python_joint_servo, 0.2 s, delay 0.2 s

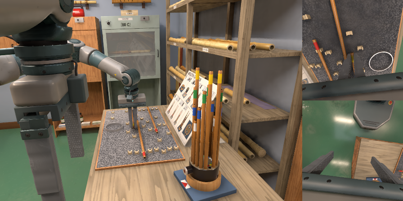R joints 112 50 -88 123 -68 97 -105, 469 -230 278, 0 0 -100, 0 100 0, 128. L joints 104 56 -121 98 -93 75 -48, 602 445 43, 0 16 -99, -100 0 0, 9. Torso joints 617. Base. Camera 567 -526 489, 13 94 -31, 99 -14 -3
right.servo_j([1.946, 0.866, -1.542, 2.153, -1.193, 1.696, -1.826])
right.gripper.move(0.128)
left.servo_j([1.807, 0.970, -2.118, 1.710, -1.619, 1.309, -0.844])
left.gripper.move(0.009)
torso.move(0.617)
base.move(0.000, 0.000, 0.000)

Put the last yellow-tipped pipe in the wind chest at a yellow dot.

left.servo_j([1.879, 0.970, -1.975, 1.645, -1.390, 1.362, -0.919])
left.gripper.move(0.000)
